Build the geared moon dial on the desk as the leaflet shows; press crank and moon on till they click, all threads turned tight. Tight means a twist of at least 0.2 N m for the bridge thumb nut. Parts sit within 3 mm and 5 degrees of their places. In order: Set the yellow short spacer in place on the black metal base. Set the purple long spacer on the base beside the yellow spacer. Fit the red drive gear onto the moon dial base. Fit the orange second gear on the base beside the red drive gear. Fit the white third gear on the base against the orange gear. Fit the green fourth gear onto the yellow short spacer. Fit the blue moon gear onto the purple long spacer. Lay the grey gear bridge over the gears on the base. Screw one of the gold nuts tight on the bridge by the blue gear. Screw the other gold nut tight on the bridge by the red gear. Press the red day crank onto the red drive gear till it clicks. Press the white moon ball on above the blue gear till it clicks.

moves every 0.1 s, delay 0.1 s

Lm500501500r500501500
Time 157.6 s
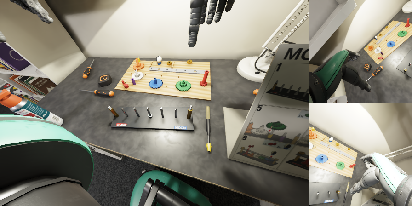C552 R521526317500600499545500589096t515488623i521606624m504606625r487607622l472604602e580495249 L415511329500600500454500411096t515512623i521394624m504394625r487393622l472396602e376530266

L499504497t500494501i500506501m500506500r500506500l500504502
L497510494t500489501i500511501m500512500r500512500l500509504e497509490
L493519488t500488501i500512501m500512500r500512500e495515479
L491528483t500487500i500512500m500512500r500512500
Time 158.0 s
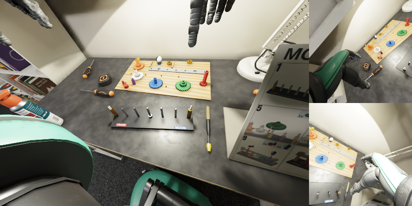C552 R521526317500600499545500589096t515488623i521606624m504606625r487607622l472604602e580495249 L415513328499600500454500411090t515506624i521401626m504400625r488400622l472400605e376531264

R500499499 L488537478t500488500i500511500m500512500r500512500l501505503
L486542475t500488500i500511500m500512500r500512500l501510503
L485544472t500488500i500511500m500512500r500512500l500515503
L485544471t500489500i500511500m500512500r500512500l500515501e509529447
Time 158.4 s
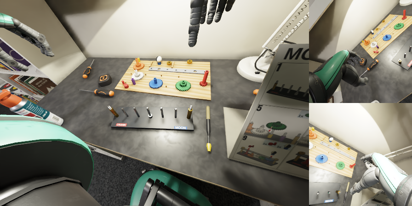C552 R521526317500600499545500589096t515488623i521606624m504606625r487607622l472604602e580495249 L410527320499600500454500411059t515490624i521416626m504416625r488416622l473409608e374541248

L485541467t500491500i500511500m500510500r500507500l500512500e514526444
L484538463500501500500t500497500i500506500m500505500r500505500l500503500e520527446
L483533460t500498500i500503500m500503500r500503500l500504500e525530451
L481529458t500501500i500501500m500501500
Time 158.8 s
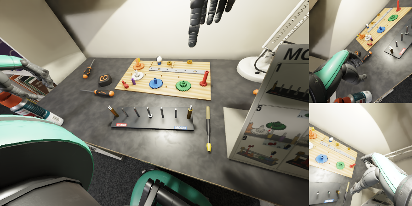C552 R521526317500600499545500589096t515488623i521606624m504606625r487607622l472604602e580495249 L403547305499600501453501412035t515479625i521429626m504429625r488428622l472424609e380553226

L480527456t500496499i500503499m500502499e532523459
L478526455t500498500i500501500m500501500e535515456
L478523456499499500500t500497500i500502500m500501500e536503453
L478521457t500493499i500503499m500502500e535502462
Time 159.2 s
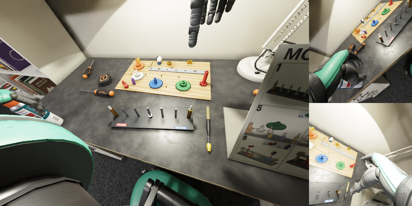C552 R521526317500600499545500589096t515488623i521606624m504606625r487607622l472604602e580495249 L394558287500600501453501412031t515477624i521431625m504431625r488429622l472428609e393563208

L481518463t500499500i500499500m500499500
L485515471m500499500
L489511481
L494506489
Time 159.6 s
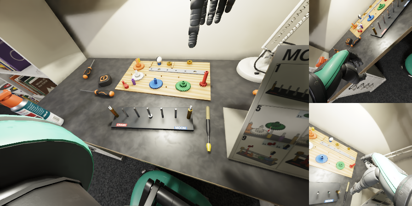C552 R521526317500600499545500589096t515488623i521606624m504606625r487607622l472604602e581495249 L387566274500600501454501411029t515475624i521431625m504430625r488429622l472428609e406566196

Lt500501500
L499500498
hold
hold
hold
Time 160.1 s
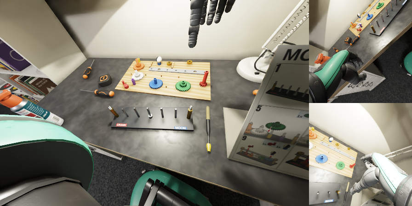C552 R521526317500600499545500589096t515488623i521606624m504606625r487607622l472604602e580495249 L386566272500600500454500411031t515476624i521431625m504430625r488429622l472428609e408567195

R500498500 L500498500
R499493499e499495498 L500494500e499495499
R499487498e498488496 L500489500501500500500e498490497
R499481498501500500500e497481494 L500484499e497484496
R499478498e496478493 L500480498e495481496
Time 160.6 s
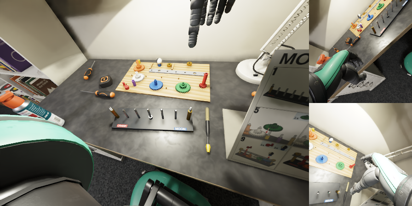C552 R522526318500600499545500589096t515488623i521606624m504606625r487607622l472604602e580495249 L386567273500600501454500411031t515476624i521431625m504430625r488429622l472428609e408567195

R499473499e495474492 L500475499e492479497
R500475500e495476493 L500475500500500500500e491479498
R500477500500500499500e495478494 L500477500e493480498
R500479500e496478494 L500479500e494481498
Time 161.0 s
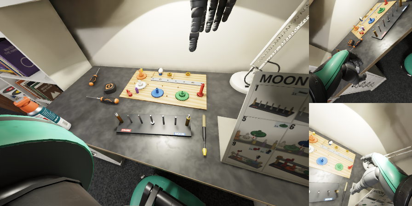C549 R524526322500600500546500589096t515488623i521606624m504606625r487607622l472604602e581496250 L389568278500600501453501412031t515476624i521431625m504430625r488429622l472428609e407570200

R500479500e496477493 L500479500e495481498
R500479500e497476493 L500479500e494480498
R500478500e496476493 L500478500e494479497
R500479500e497477493 L500479500e495480498
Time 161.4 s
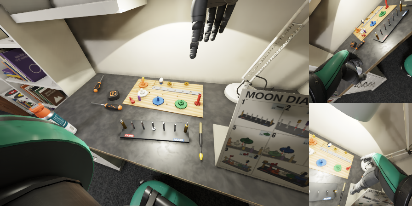C546 R527529327501600500546499589096t515488623i521606624m504606625r487607622l472604602e581498252 L391571284500600501453501412031t515476624i521431625m504430625r488429622l472428609e407573204

R501479500e497477493 L500478500e495480498
R501478500e496476493 L500477500e494479498
R500481500e497479494 L500480500e495481498
R500482500e497481495 L500482500e496482499
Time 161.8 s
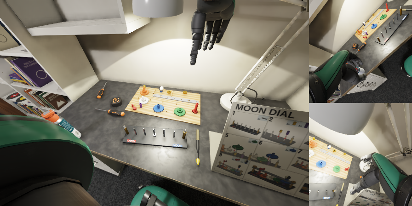C544 R530531331501600500547499588096t515488623i521606624m504606625r487607622l472604602e582500254 L394573288500600501452501412031t515476624i521431625m504430625r488429622l472428609e406576208

R500480501e497480495 L500480501e495482499
R501480501e497479495 L500479501e495481499
R500480500e497479495 L500479500e495480499
R500481500e497480496 L500480500e496481499
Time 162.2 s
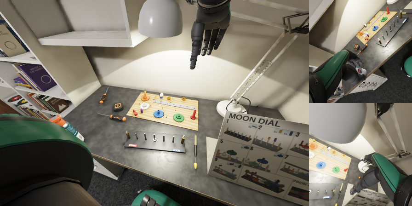C542 R532533335501600500547499588096t515488623i521606624m504606625r487607622l472604602e582501255 L396574292500600501452501412031t515476624i521431625m504430625r488429622l472428609e406578212

R500481500e497480496 L500480500e496482500
R501479501500500501500e497479496 L501479500e496481500
R501480501e497479496 L501480500e496481500
R500482500e497480497 L500481500e496482500
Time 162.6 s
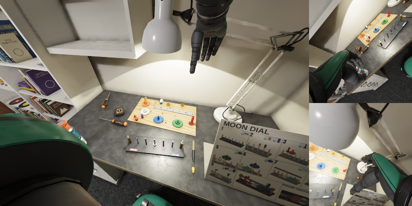C541 R534534338501600500547500588096t515488623i521606624m504606625r487607622l472604602e583502257 L398576296500600501452501412031t515476624i521431625m504430625r488429622l472428609e406580215

R500483500e497482498 L500482500e497483501
R500482501e497482498 L500481500499500500500e497482501
R500482501e497480498 L500482500e498481500
R500486500e498481498 L500485500e501482498
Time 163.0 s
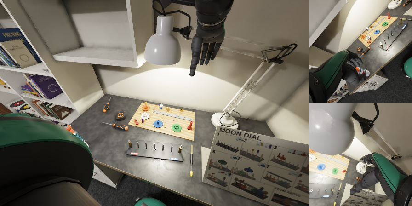C539 R536536341500600500547500588096t515488623i521606624m504606625r487607622l472604602e583503258 L399577299500600501452501412031t515476624i521431625m504430625r488429622l472428609e406581218

R501491500e499487499 L500490500e502488499
hold
R501500501499500500500 L501499501
hold
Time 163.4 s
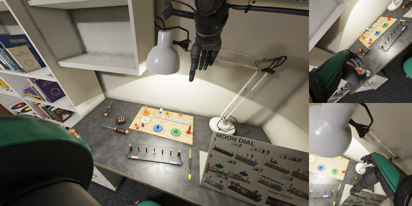C538 R537539343501600500547500588096t515488623i521606624m504606625r487607622l472604602e584505259 L400580300500600500452500412031t515476624i521431625m504430625r488429622l472428609e407583219

hold
R499498499
hold
B499502496
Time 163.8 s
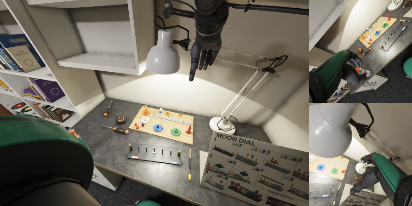C538 R537539343501600499547501588096t515488623i521606624m504606625r487607622l472604602e583505259 L400579300500600500452500412031t515476624i521431625m504430625r488429622l472428609e407583219

B496505487
B492509475
B489514464
B486519453
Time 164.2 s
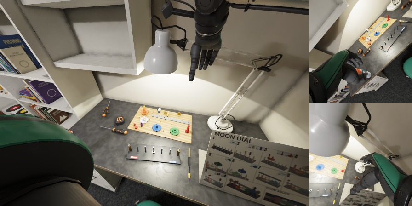C538 R537539343500600499547501588096t515488623i521606624m504606625r487607622l472604602e582505258 L400579300499600500452500412031t515476624i521431625m504430625r488429622l472428609e406583220

B483522444
L498500500 B480525435
B479528429
B478531423
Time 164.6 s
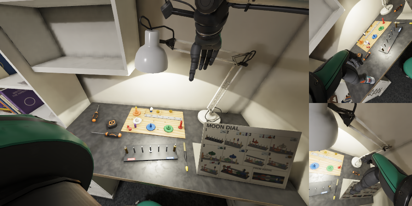C538 R537539343501600499547501588096t515488623i521606624m504606625r487607622l472604602e583505259 L400579300500600500452500412031t515476624i521431625m504430625r488429622l472428609e407583219

B477532419
B476533417
B476533416
B476533418
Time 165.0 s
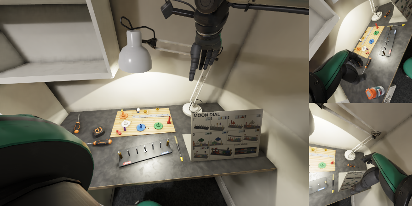C538 R537539343501600499547500588096t515488623i521606624m504606625r487607622l472604602e583505259 L400579300500600500452500412031t515476624i521431625m504430625r488429622l472428609e407583219

B477532420
B478530425
B480527431
B482524439
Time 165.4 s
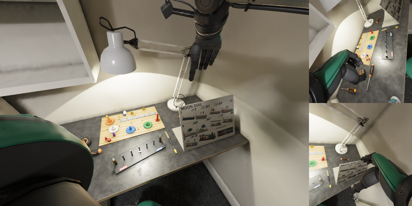C538 R537539343501600499547500588096t515488623i521606624m504606625r487607622l472604602e583505260 L400579300500600500452500412031t515476624i521431625m504430625r488429622l472428609e407583219

B485521447
B487517456
B490512467
B493508479
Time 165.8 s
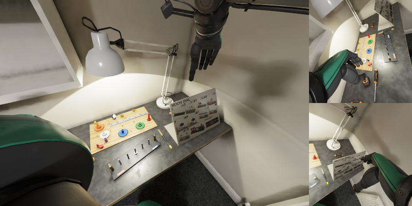C538 R537539343501600499547500588096t515488623i521606624m504606625r487607622l472604602e584505259 L400579300500600500452500412031t515476624i521431625m504430625r488429622l472428609e407583219

B497504491
hold
hold
hold
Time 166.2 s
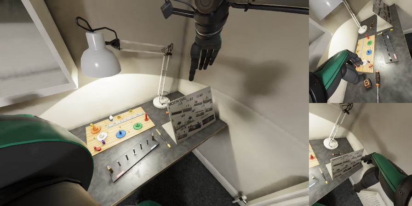C538 R537539343501600499547500588096t515488623i521606624m504606625r487607622l472604602e584505259 L400579300500600500452500412031t515476624i521431625m504430625r488429622l472428609e407583219

hold
hold
hold
Lt500503501i500495501m500503499r500501500
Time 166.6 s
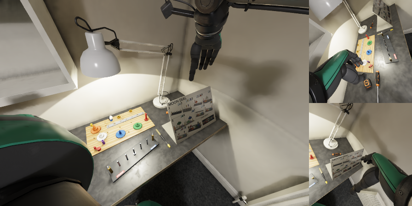C538 R537539343501600499547500588096t515488623i521606624m504606625r487607622l472604602e583505259 L400579300500600500452500412031t515476624i521431625m504430625r488429622l472428609e407583219

Lt499513502i498486502m500516488r500510495l501505499
Lt500522502i496474501m501525469r501526478l505522490
Lt500530498i495474498m502521459r502529457l507533471
Lt501522497i496480496m501507468r504516458l505525458
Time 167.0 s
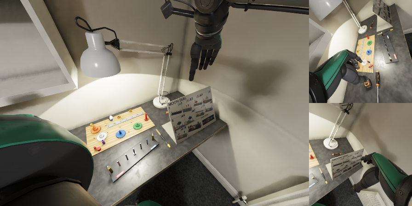C538 R537539343501600499547500588096t515488623i521606624m504606625r487607622l472604602e583505259 L400579300500600500452500412043t514489627i519415628m505448610r486443614l474437607e407583219

Lt500514497m501502485r502505473l503509466
Lm501501494r500500487l500500481
Lm500500495r500500493l501500494
L500500500t500497501i500502501l500499497
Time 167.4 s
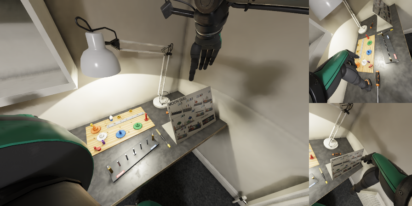C538 R537539343501600499547500588096t515488623i521606624m504606625r487607622l472604602e583505259 L400579300500600500452500412071t515512623i515395624m506457578r491460570l479462563e407583219

L498505504t500491501i500508501
L495512509500499500500t500486501i500511501
L491521514500495500500t500487500i500512500
L488527518500489500500t500489500i500513500
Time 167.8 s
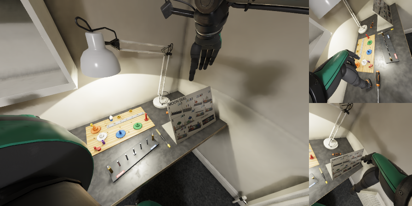C538 R537539343501600499547500588096t515488623i521606624m504606625r487607622l472604602e583505259 L399582302500600500452500412058t515503625i515403625m506456574r490460566l479461560e407584220

L487530521500484499500t500488500i500513500
L487530522500481499500t500485500i500513500
L488530521500480500500t500487500i500512500
L490529520500480500500t500490500i500510500
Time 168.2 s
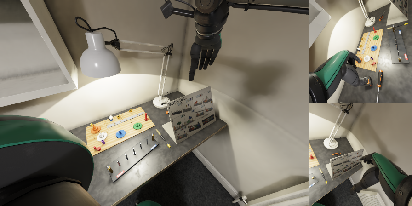C538 R537539343501600499547500588096t515488623i521606624m504606625r487607622l472604602e583505259 L394593310501600500471500404034t515487624i515420625m506456574r490460566l479461560e410587221

L492527520500480500500t500497500i500505500
L494527519500479499500t500498500i500504500
L495527519500479499500t501501500i500501500
L497526520500480499500t500496499i500505499m500500499r500500499l500500499
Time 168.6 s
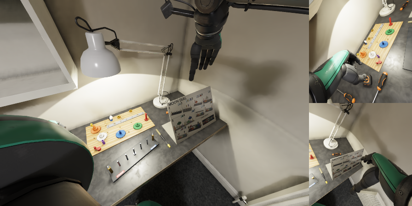C538 R537539343501600499547500588096t515488623i521606624m504606625r487607622l472604602e583505259 L391603318502600500495500400021t515479624i515428625m506456574r490460566l479461560e413591223

L498524521500480500500t500499500i499501500m501500500r499500500
L498523523501480500500t500497500i500502500
L496520525501480500500t501493499i501506499m500500499r500500499l501500499
L495518526501480500500t500499500i500499500m499500500r501500500l501500500
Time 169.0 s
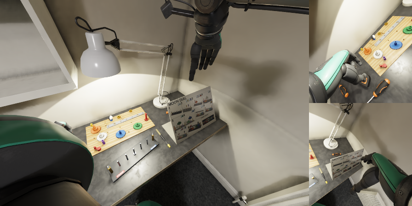C538 R537539343501600499547500588096t515488623i521606624m504606625r487607622l472604602e583505259 L389615328504600501527500404018t515477624i515431625m507456574r490460566l478461559e417596228

L494515528500480499500
L493514528500480499500i499496501m500500501r500500501
L492513528501480500500
L493512528501480500500t500501500
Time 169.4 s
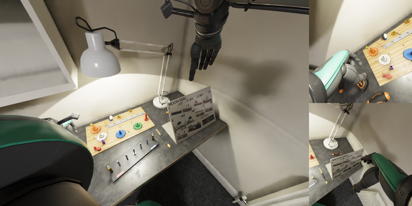C538 R537539343501600499547500588096t515488623i521606624m504606625r487607622l472604602e583505259 L387622339505600503553499415017t515475624i515430625m506456574r491460566l479461559e419601239

L493510528501481500500
L492510528501481500500
L492510528501480500500
L492509528501480500500
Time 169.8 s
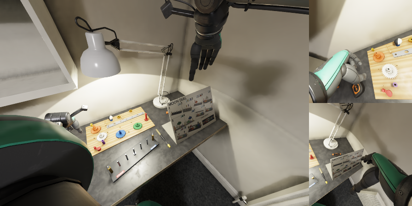C538 R537539343501600499547500588096t515488623i521606624m504606625r487607622l472604602e583505259 L383626351505600506575500434018t515476624i515430626m506456574r490460566l479461559e422605253

L492509528501480500500
L492509529500480500500
L492509529500481500500
L491510529501481500500
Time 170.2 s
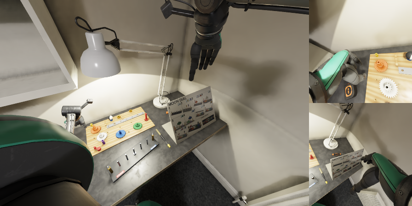C538 R537539343501600499547500588096t515488623i521606624m504606625r487607622l472604602e583505259 L380630361504600508589500455018t515476624i515430626m506456574r490460566l479461559e425605268

L491513530501480500500
L491515532501480501500
L491518533501482501500
L491522533501484501500
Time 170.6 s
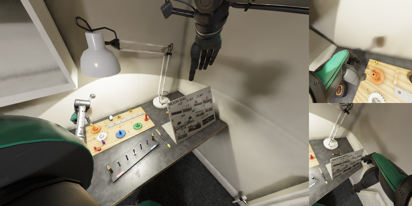C538 R537539343501600499547500588096t515488623i521606624m504606625r487607622l472604602e583505259 L375635375502600510599500485018t515476624i515430626m506456574r490460566l479461559e427600285

L493525527501490500500
L495526519501496500500
L497520509
L499511503
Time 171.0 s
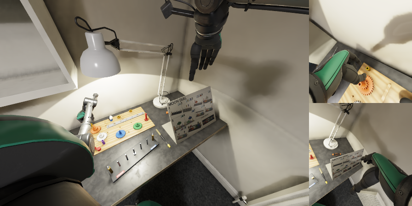C538 R537539343501600499547500588096t515488623i521606624m504606625r487607622l472604602e583505259 L372645386500599511600500501018t515476624i515430626m506456574r490460566l479461559e428590300

L500504500
hold
hold
hold
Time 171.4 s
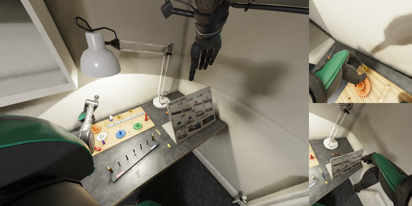C538 R537539343501600499547500588096t515488623i521606624m504606625r487607622l472604602e583505259 L371648387500599511600500501018t515476624i515430626m506456574r490460566l479461559e428589302

L500500500
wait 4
L497505500
L494512499
L493517499
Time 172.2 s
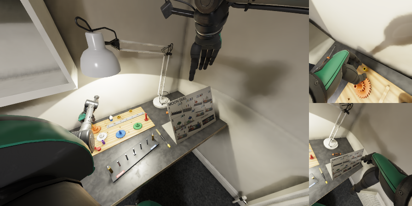C538 R537539343501600499547500588096t515488623i521606624m504606625r487607622l472604602e583505259 L370650387500599511600500500018t515476624i515430626m506456574r490460566l479461559e427589302

L494519500t500498500i500504500
L496516500t500496500i500506500
L499512500t500496500i500506500
L500506499t499496500i500506500
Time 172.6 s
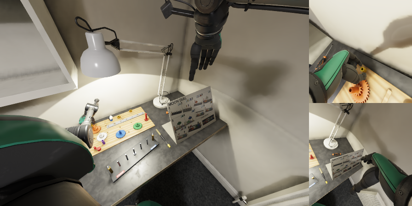C538 R537539343501600499547500588096t515488623i521606624m504606625r487607622l472604602e583505259 L369656387500599511600500500015t515474624i515433626m506456574r490460566l479461559e426585305

Lt500497500i501506500
Lt500496500i501506500
Lt500496500i501506500
L500500500t500496500i500506500
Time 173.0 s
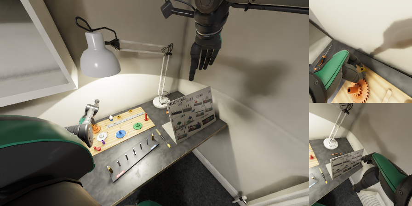C538 R537539343501600499547500588096t515488623i521606624m504606625r487607622l472604602e583505259 L368658387500599511600500501006t515469624i516441626m506456574r490460566l479461559e426585306

Lt500499500i500504499
Lt501494498i501508497m500500499r500500498l500500499
Lt501488496i502512495m500500497r500500497l500500497
Lt501486496i502512495r500500497
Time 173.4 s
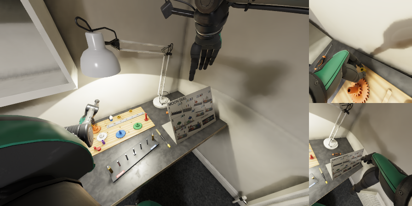C538 R537539343501600499547500588096t515488623i521606624m504606625r487607622l472604602e583505259 L368658387500599511600500501004t515469624i516444626m506456574r490460565l479461559e426584306

Lt501486496i502513495m500500497r500500497l501500497
L500498500m500500497r500500497
L500493500m500500497r500500497l500500498
L500486500t502486496m500500497r500500497l500500498
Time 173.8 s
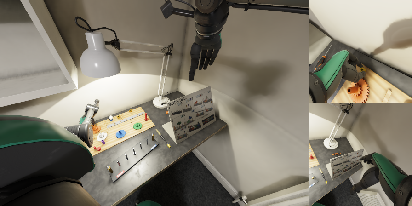C538 R537539343501600499547500588096t515488623i521606624m504606625r487607622l472604602e583505259 L368658387500599511600500501003t515468624i516444625m506456570r490460561l479460555e426585306

L501477499
L504470498500502500500m500500497r500499497l500499498
L513465495500507500500
L523462490500513500500m500500497l500499498
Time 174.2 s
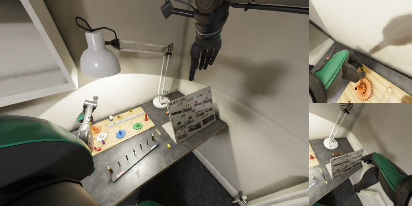C538 R537539343501600499547501588096t515488623i521606624m504606625r487607622l472604602e583505259 L370648386500599511600500498003t515468624i516444625m506456566r491460558l479460553e427589301

L533467485500517500500m500500497r499499499
L540474482500519499500e505524462
L544483481499520499500
L546489481499520499500m500499499r500498499l500499499
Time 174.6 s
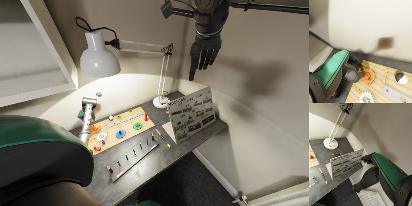C538 R537539343501600499547501588096t515488623i521606624m504606625r487607622l472604602e583505259 L384635380503599511597500475003t515468624i516444625m507456563r490459557l478459551e429600288

L547495480500520499500
L549497480500520499500
L551499479500520500500
L552500479500520500500e504508466
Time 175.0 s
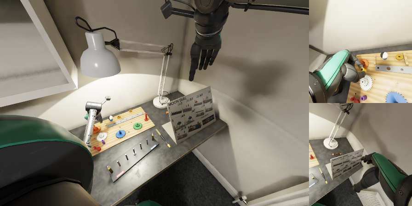C538 R537539343501600499547501588096t515488623i521606624m504606625r487607622l472604602e583505259 L404633372505599510586500449004t515468624i516444625m507455562r490457556l478458550e432606273

L552501478500520499500e493503467
L553501478499520499500e487499470
L553501478499520499500e491498473
L552500479500520499500e490497477
